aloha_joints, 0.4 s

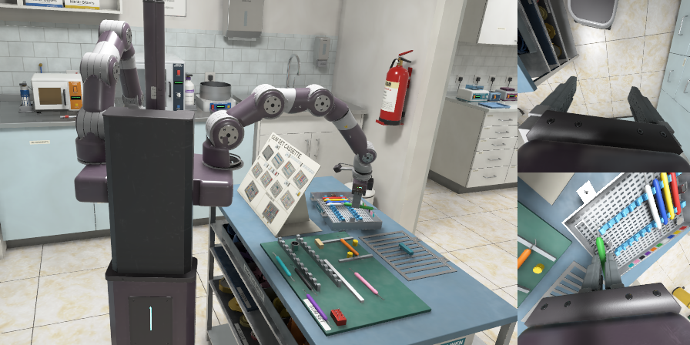R joints 78 56 20 63 20 37 13, 216 -691 106, 23 -6 -97, 93 -28 23, 11. L joints -7 15 29 109 0 26 7, 386 148 199, 0 0 -100, 0 100 0, 94. Torso joints 836. Base. Camera -1230 -185 776, 93 -9 -36, -7 -100 7
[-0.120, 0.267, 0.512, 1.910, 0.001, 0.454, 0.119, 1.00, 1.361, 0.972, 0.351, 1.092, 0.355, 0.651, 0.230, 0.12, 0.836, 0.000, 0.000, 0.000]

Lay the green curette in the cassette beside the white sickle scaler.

[-0.121, 0.268, 0.511, 1.909, 0.001, 0.455, 0.119, 1.00, 1.190, 1.136, 0.270, 0.906, 0.388, 0.765, 0.119, 0.00, 0.836, 0.000, 0.000, 0.000]
